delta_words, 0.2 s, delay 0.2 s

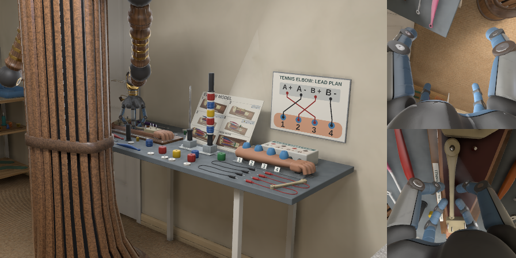R -341 649 2775, 0 100 0, 100 0 8, 45, tips 0 -36 178, 29 0 177, 0 29 177, -28 0 177. L -784 507 2754, 10 99 6, 46 1 -89, 195, tips 0 110 179, 110 0 179, 0 -110 179, -110 0 179. Base. Camera 706, 0 23 97, 100 -1 0

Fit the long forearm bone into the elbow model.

R right 1 up 7 close 18t500504501i504500502m500504502r494500502 L right 0 B500500500
